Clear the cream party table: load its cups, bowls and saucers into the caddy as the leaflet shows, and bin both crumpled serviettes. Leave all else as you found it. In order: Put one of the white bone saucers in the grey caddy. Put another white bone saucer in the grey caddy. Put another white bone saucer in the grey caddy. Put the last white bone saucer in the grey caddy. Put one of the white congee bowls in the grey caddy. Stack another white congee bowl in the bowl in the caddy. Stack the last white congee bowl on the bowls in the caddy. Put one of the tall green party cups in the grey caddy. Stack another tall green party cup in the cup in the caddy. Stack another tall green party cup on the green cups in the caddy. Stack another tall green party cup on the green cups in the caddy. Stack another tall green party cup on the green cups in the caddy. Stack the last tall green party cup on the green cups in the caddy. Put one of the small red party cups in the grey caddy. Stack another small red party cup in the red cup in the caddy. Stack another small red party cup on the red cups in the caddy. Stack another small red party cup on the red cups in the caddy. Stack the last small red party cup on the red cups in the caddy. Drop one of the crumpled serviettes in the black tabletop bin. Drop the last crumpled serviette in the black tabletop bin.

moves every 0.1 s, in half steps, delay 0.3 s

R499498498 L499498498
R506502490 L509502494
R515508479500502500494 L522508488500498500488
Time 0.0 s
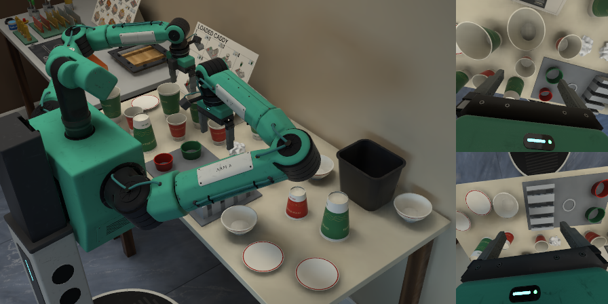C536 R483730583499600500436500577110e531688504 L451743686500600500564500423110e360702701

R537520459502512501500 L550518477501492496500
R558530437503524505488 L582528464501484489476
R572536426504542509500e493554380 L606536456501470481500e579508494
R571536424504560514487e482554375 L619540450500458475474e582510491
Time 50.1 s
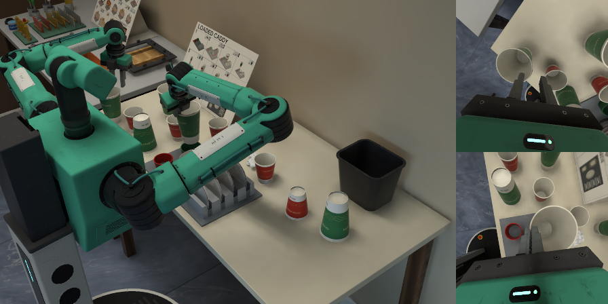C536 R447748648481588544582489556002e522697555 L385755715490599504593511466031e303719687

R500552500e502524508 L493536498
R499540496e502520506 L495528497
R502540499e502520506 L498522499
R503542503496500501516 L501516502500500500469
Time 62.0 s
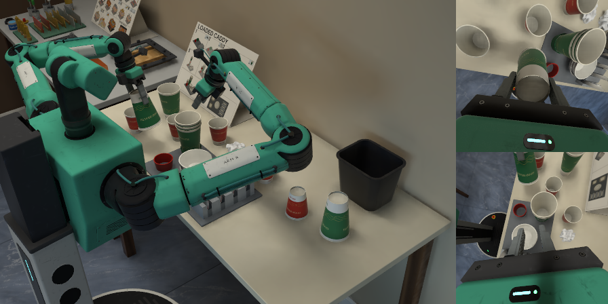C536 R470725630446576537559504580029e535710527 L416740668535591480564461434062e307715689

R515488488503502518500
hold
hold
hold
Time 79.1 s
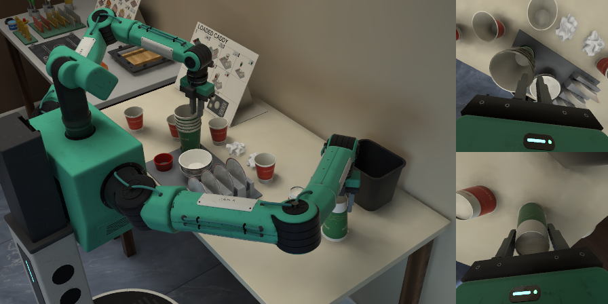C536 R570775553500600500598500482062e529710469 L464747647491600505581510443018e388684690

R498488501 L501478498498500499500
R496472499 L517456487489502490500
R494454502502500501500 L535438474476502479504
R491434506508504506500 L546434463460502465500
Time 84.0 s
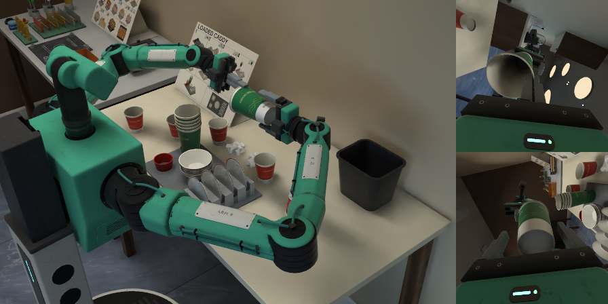C536 R517712595435500576500600500099e527718463 L505702608565512425521402503002e393719697

R535508460498500499494 L454476539519500518500
R526528481490500494500 L448480545534500535500
R507550511480500487481 L442492548548500548500
R496568532462502475500 L440502555556500556500
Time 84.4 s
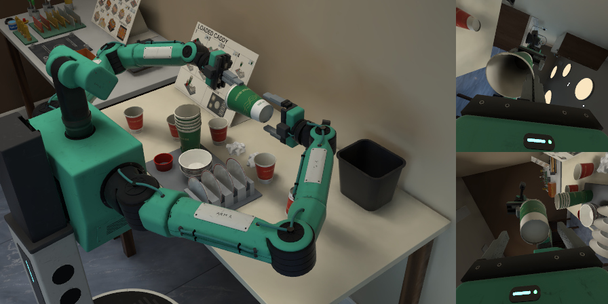C536 R523713589436500577500600500099e525719458 L500701614564518425525403498002e384712699

R492576539447504464481e518454547 L437508558558500557500e497388464
R494578539439506458500e520436559 L434510556558500557500e505396457
R495578536438506454480e519428572 L432510557560498557500e516408452
R497578536436506455500e516420587 L431516559562498556500e524418450
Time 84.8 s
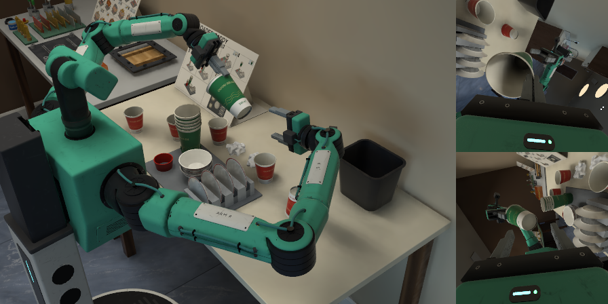C536 R525725592438525574514597479064e528714464 L488700625550563440556424467002e379689695

R500576533436508455494e512414600 L433520559560498555500e527432452
R500574531438510452500e503410615 L436528556554498550500e527448460
R499572529440510454500e495412630 L443534550546498542500
R498568532448508458500 L461538533529498525500
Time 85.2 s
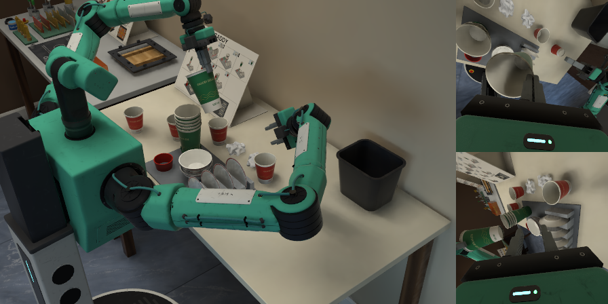C536 R524742600457573553539568438029e531697481 L474703638517596477578473444002e382671685

R498564532458506465500 L481536513513500511500
R495554522476504477500 L493524504
R496540509 L498508499
R496520499498500499500
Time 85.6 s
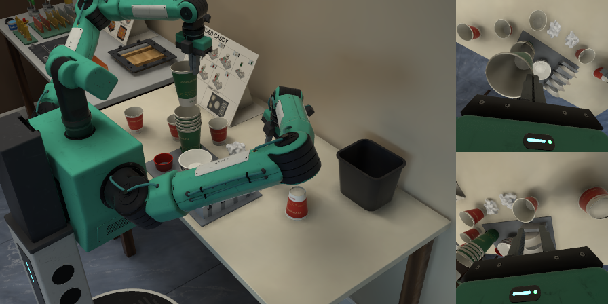C536 R525758607487597518549522416029e529682508 L464711647492600506582510443002e384667682

R497504497
hold
R498498501
hold
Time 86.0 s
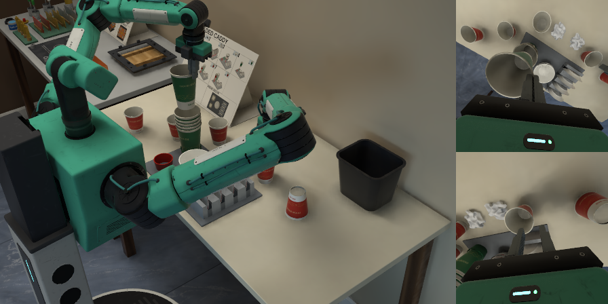C536 R524765609494599510549512414029e529682514 L464713647491599506581510443002e384668682

hold
L499498498
R499498498
L499498498
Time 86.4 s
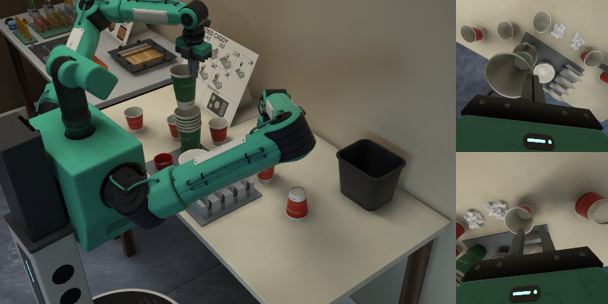C536 R524765609494599511549512414029e529682514 L464713647492599506581510443002e384668682

hold
hold
hold
R498502501 L496514499
R498510501 L494532500501500498500
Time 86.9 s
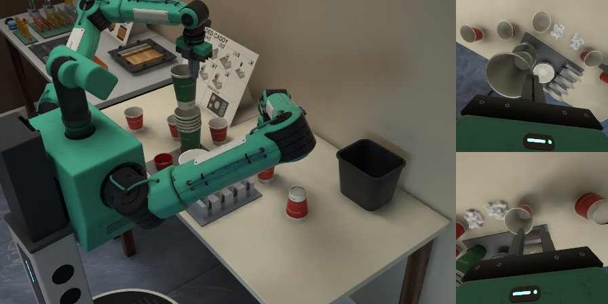C536 R525765609494599511549512414029e529682513 L464713647492599506581510443002e384668682

R499520502 L496560501503500497500
R499528504 L498584501503500497500e505528517
R502532506502500499500 L498590501e506530517
R501528504 L498582499e508532516
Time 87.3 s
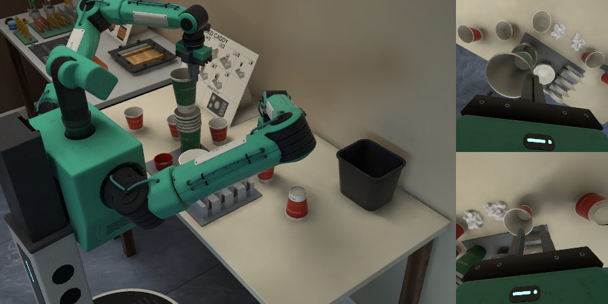C536 R525768609494599511549512414029e529683514 L464720647493599507581510443002e384670684

R499524502 L498566499e510530514
R496520501 L498552499e509524510
R496516501 L498538499
R498514501 L498530499
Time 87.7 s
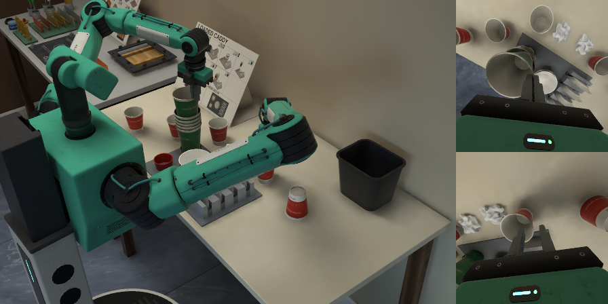C536 R525774610494599511549513414029e530686516 L464738647493599508582510443002e386676687

R498510501 L498518499
R498506501500500500470 L498510499499500498517
L498504499
L498502499500500500500
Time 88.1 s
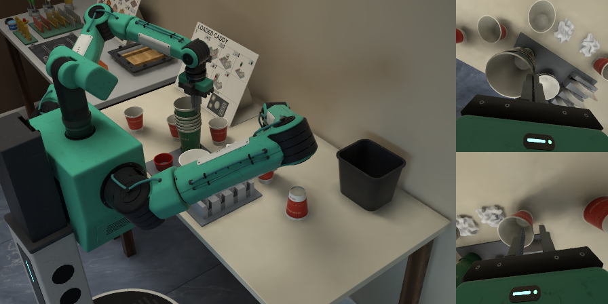C536 R525778611494599511549513414029e531688517 L464745647493599508582510443002e387679688

hold
hold
hold
R498490499 L499484498
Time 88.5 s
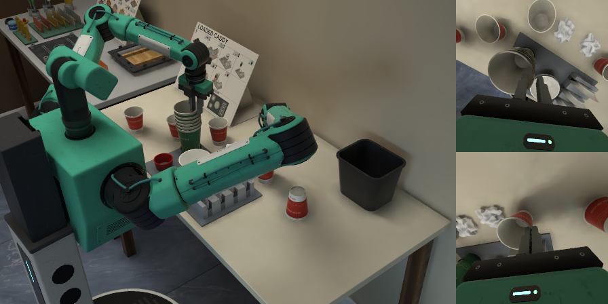C536 R525778611494599511550513414002e531688518 L464746647494599508582510443019e387680689

R498480499e496488501 L499468498
R498466499 L493452504
R498454499 L483444515499498498503
R498438499 L462450543498494494500
R498422501 L442466569496490493504e410510526
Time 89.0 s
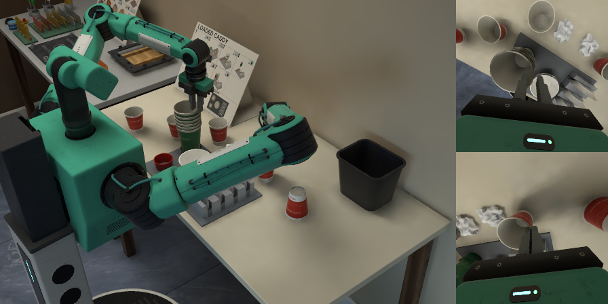C536 R525776611494599511549513414002e530685517 L464742647494599508581510443019e386678688

R498398501 L428488587493486489500e388528531
R498378501500502500500 L424510590493486489504e384546532
R498370499 L429540585493484489500e392560530
R498366499498502501500 L435566577491484490500e401568524
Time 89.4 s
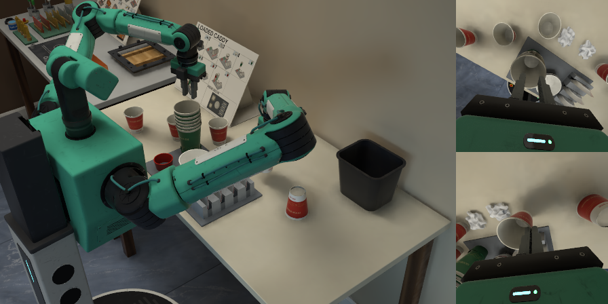C536 R525761611494599511550513414002e527679513 L455733658498600506585505447026e367680693

R490370501498502501500 L443584568491484488500e409570515
R474376505 L450590561493484489500
R442392509500502500500 L457588548494488491500
R413416514e462450520 L466580538497492495500
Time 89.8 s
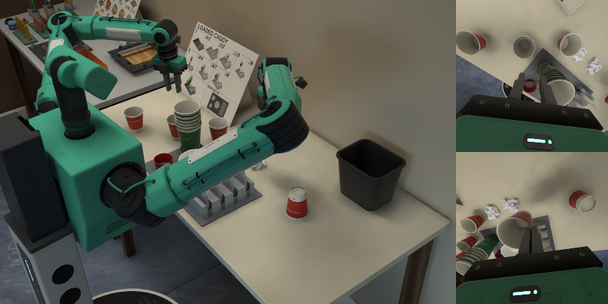C536 R524733611494599511548513413002e522669511 L441743676506600499590494458030e344694698

R389450519500502500500 L479560522
R377478522500502500500 L492536508
R374494523500502500500 L498516501500500500500
R372498523500502500500
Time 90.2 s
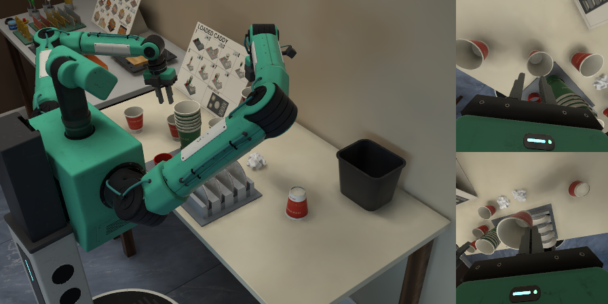C536 R510712614494599511547513413002e514659514 L433762687512599495593487466030e333704699

R367500522501504502500e452464548
R369498522 L499498496
R369498522
R372502523500502500500 L501498498
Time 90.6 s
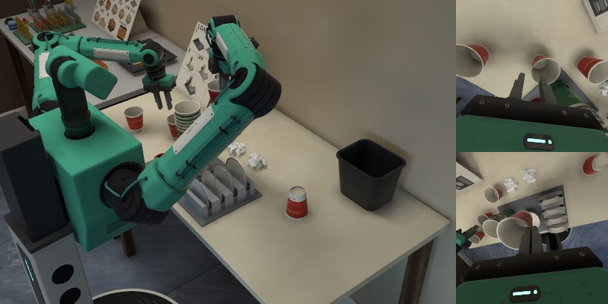C536 R482711620495599511545512412002e505651523 L432765688512599495593487466030e333706699

R376518522
R383540520502502501500
R408572514502502501500
R438600508501502502500e468506558
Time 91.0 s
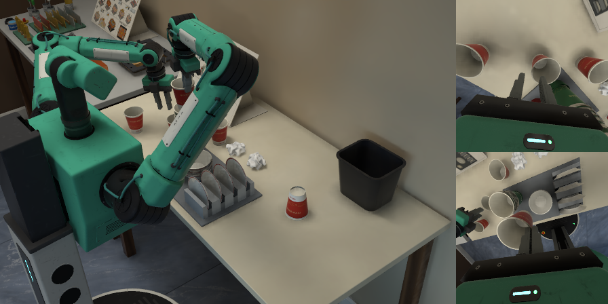C536 R454712626495599511544512411002e492644536 L432765688512599495593487466030e333706699

R468622504501502502500
R490628501
R499622496
R501606496
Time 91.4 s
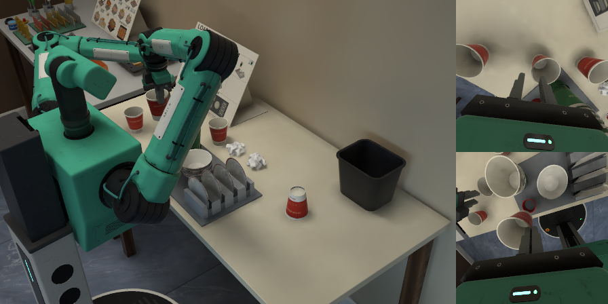C536 R436729629495599511542512410002e484645548 L432765688512599495593487466030e333706699

R501576496
R501546496
R499520496
R499504498
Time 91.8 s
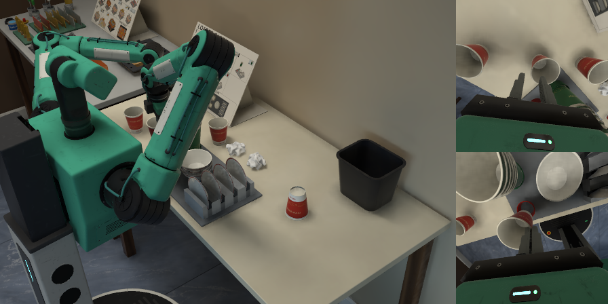C536 R436754629495599511542512410002e483650558 L432766688512599495593487466030e333706699

hold
hold
hold
hold
R501498496
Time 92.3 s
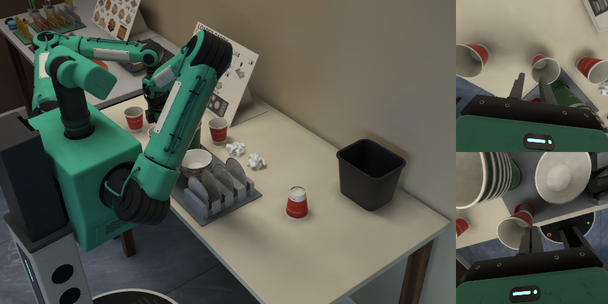C536 R435759629495599512542513410002e483651559 L432765688512599495593487466030e333706699

L501496496
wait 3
R501516504498500501500 L501510496
R500534508 L501522496
R500550508 L503534497
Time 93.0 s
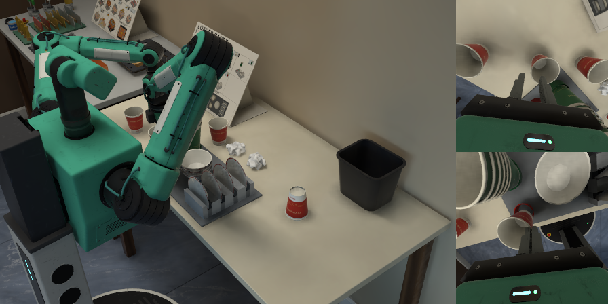C536 R436759629495599512542513410002e483651559 L432765687512599495593487466030e333705699

R500556506 L503538497
R498550501 L503534495
R499538498 L502526493e507500502
R501526496 L503516495
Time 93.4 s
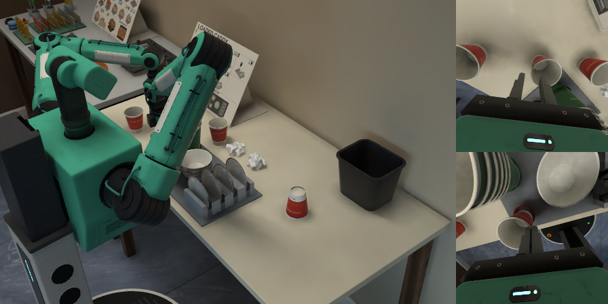C536 R436767631494599510542512410002e482655566 L433771687512599495593487466030e334708700

R501514496500502500516 L501510496502500499470
R499506496
R499500498500500500500 L499500498
R499498498
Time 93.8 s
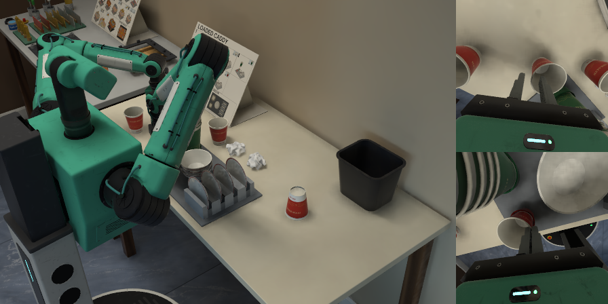C536 R436775631495599511542512410002e480657569 L433777687512599495593487466029e336708700

hold
hold
R501482496 L499490498
R500458494 L499482498
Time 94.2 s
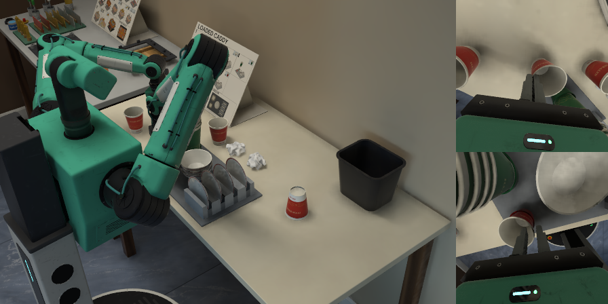C536 R436775631495599510541512410018e480658570 L433777687512599496593487466002e335708700

R502422493 L501468496
R505392495500502500504 L501454496
R511374503500506500500 L499438498
R525372516500510500507 L499422498500504500500
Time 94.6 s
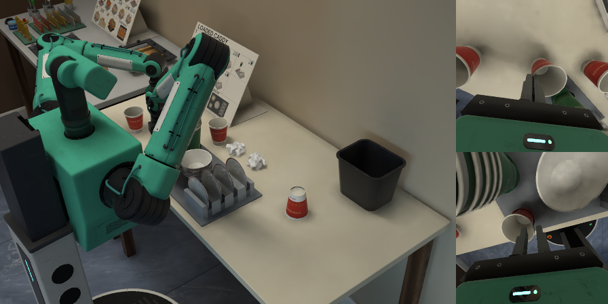C536 R436767631495599510541512410018e482654564 L434774687512599496593487466002e335707700

R551394538500512500500 L499400498500512500500e502468493
R579420558500512500503 L501380498501518502500e508456492
R602456573500512500500 L501370498501524502500e513458493
R611484578502514499500 L501368496499528502500e516456492
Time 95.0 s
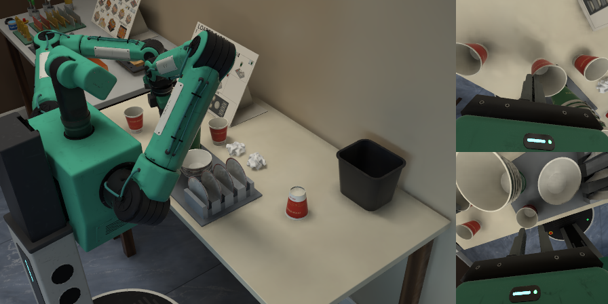C536 R442741635495599511535512407025e486649553 L433757687512599495591487462002e334703698

R612504582502514499500 L498366486501530502500
R608522579501512498500 L496374470500530500500
R594554568501512498500 L495394439500530500500
R574586553502512499503 L491420411500528500500e520460489
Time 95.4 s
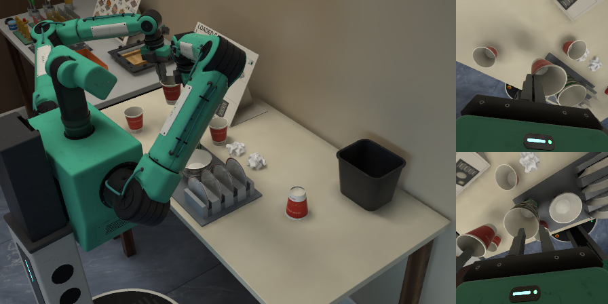C536 R465735652496599511526512404028e492656558 L433729686510599493582488444002e337693696

R545608532502510499500 L489456387500528500500e518464489
R520612513501506498500 L488490373498530501500e519476493
R505588503501504498500 L488532381498530501500e518492499
R499556498 L489566402498528501500e518508506
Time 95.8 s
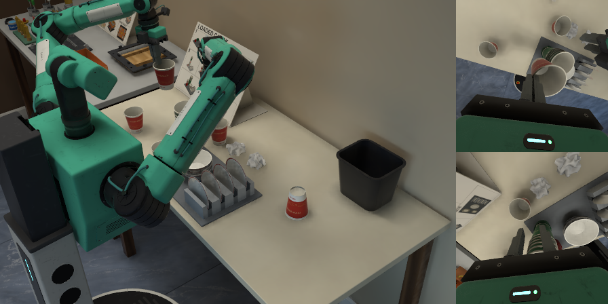C536 R481752664497599512518512402031e497669568 L431712669509599492568488428002e340684694

R499526498502500499500 L493600432498528501500e514526515
R499508498 L496620460498526499500e511544520
L497622480498518499500e507548519
L498608492498510499500e504544515
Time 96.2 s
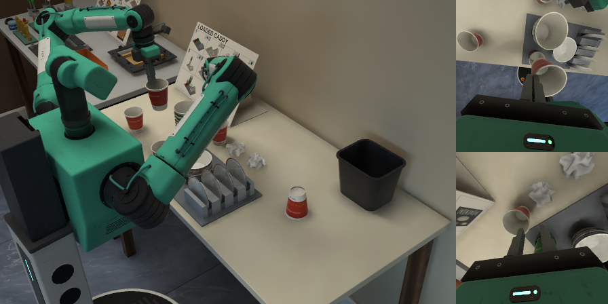C536 R482765664498599512517513402031e497675571 L429724648506599490551488415002e344685695

L499576496500506500500
L499546496
L499520496
hold
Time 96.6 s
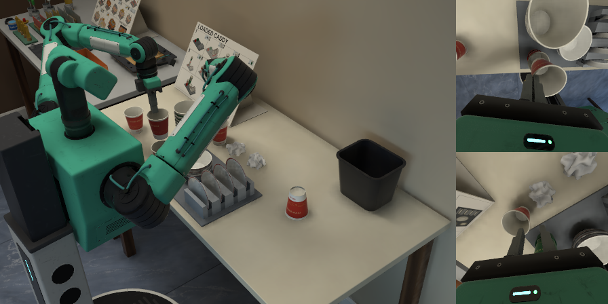C536 R482766665498599513517513402031e498675571 L429747646505599488542487410002e345694698

L499498498
hold
L501500496
R498506501 L502512491
R499514504 L501526487
R498526509 L499548488
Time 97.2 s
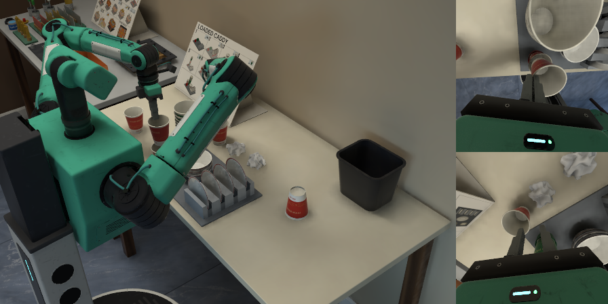C536 R482765664498599513517513402031e498675571 L429750646505599488542487410002e345695698

R497534511 L500566492
R498534509 L499564496
R500530506 L499552496500500500500e508518506
R499522502 L499538496e509508502
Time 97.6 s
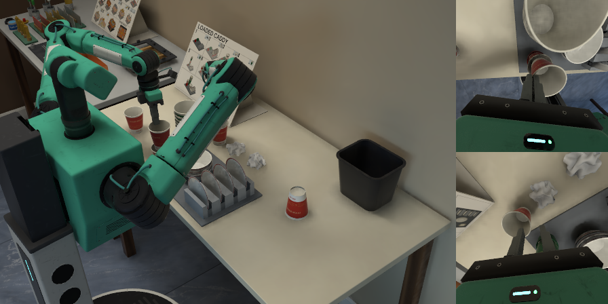C536 R482770666498599513517513402031e497679575 L429758645505599488542487410002e348699700

R498518501 L499528496e509510502
R499514498 L499518498
R499508498500500500469 L499512498500500500516
R499502498
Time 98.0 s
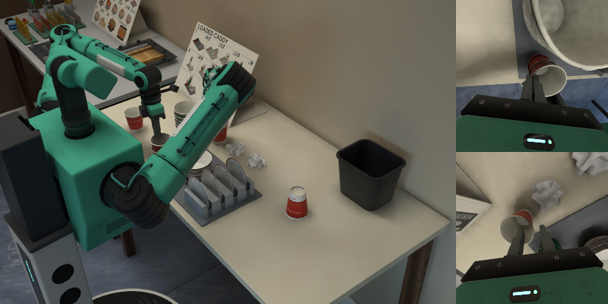C536 R481776668498599513517513402031e497682577 L429769644505599488542487410002e349701701

hold
hold
hold
hold
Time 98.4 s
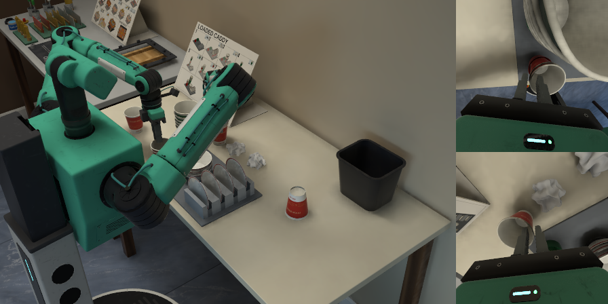C536 R481778668498599512517513402002e497683578 L429772644505599488542487410018e349702701

R499490498 L500480500
R499480498 L497464505
R499466496 L486462524502500501500
R499456496500498500500 L471468549505498503507
R499438498500492500500 L453480581510496506500
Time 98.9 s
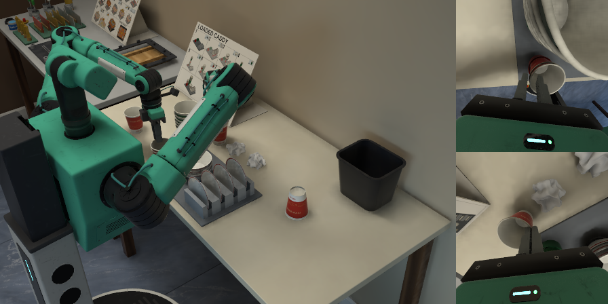C536 R481777668498599512517513402002e497682577 L429769645505599488542487410018e348701701

R499420498500484500500 L437490607517494510505e415520485
R499398498499468498500 L428494622522492513500e414522481
R499382496498450499500 L429492624523492510500e424530478
R501370496498440501500 L435494614521492509500e435532480
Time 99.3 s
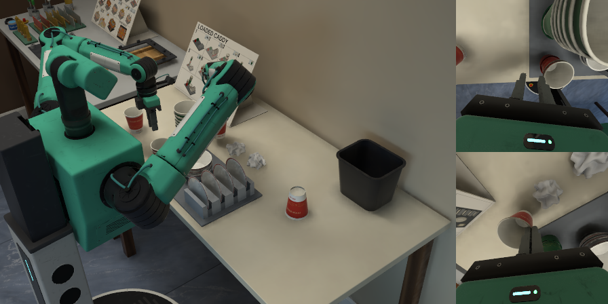C536 R482766668497599512521513403002e497677574 L421764659502600493544493410030e332704698

R498368494498438501500 L445498597517494508500e450524482
R494366491500436500500 L465508563
R486370485501436502500 L482516527505500503500
R467384467501438502500 L494514508
